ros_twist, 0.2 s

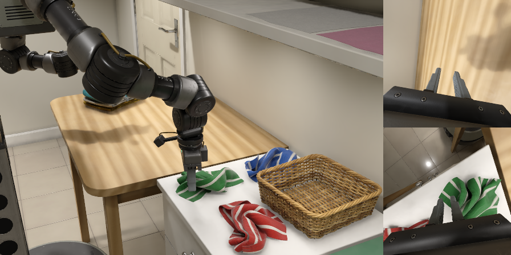R 397 -490 43, 0 0 -100, 32 95 0, 17. L 410 114 119, 68 -20 -70, -70 7 -71, 30. Camera -36 -1467 691, 37 83 -40, 91 -42 -2

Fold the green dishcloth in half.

right_twist: {linear: {x: -0.013, y: 0.016, z: -0.004}, angular: {x: 0.00, y: 0.00, z: 0.60}}
right_gripper: {position: 0.050}
left_twist: {linear: {x: 0.000, y: 0.000, z: 0.000}, angular: {x: 0.00, y: 0.00, z: 0.00}}
left_gripper: {position: 0.030}
